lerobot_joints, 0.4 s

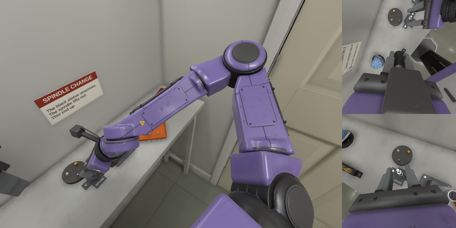R joints -55 137 -124 130 60 41 41, 462 -27 69, 45 48 -75, 73 -68 0, 36. L joints 150 36 62 113 104 92 161, 407 88 228, 15 -9 -98, -82 -57 -8, 27. Torso joints 612. Base. Camera 112 -55 532, 54 -48 -69, -67 -75 0
{"right_j1.pos": -54.9, "right_j2.pos": 137.4, "right_j3.pos": -124.4, "right_j4.pos": 129.8, "right_j5.pos": 60.0, "right_j6.pos": 41.0, "right_j7.pos": 41.2, "right_grip.pos": 38, "left_j1.pos": 150.4, "left_j2.pos": 36.1, "left_j3.pos": 61.9, "left_j4.pos": 113.4, "left_j5.pos": 104.1, "left_j6.pos": 92.2, "left_j7.pos": 161.1, "left_grip.pos": 29, "t1.pos": 612.3, "forward.pos": 0.0, "left.pos": 0.0, "turn_left.pos": 0.0}

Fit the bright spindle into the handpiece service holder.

{"right_j1.pos": -57.7, "right_j2.pos": 138.7, "right_j3.pos": -124.8, "right_j4.pos": 129.0, "right_j5.pos": 55.3, "right_j6.pos": 40.4, "right_j7.pos": 44.6, "right_grip.pos": 38, "left_j1.pos": 150.4, "left_j2.pos": 36.1, "left_j3.pos": 61.9, "left_j4.pos": 113.4, "left_j5.pos": 104.1, "left_j6.pos": 92.2, "left_j7.pos": 161.1, "left_grip.pos": 0, "t1.pos": 612.3, "forward.pos": -0.1, "left.pos": 0.0, "turn_left.pos": 0.0}
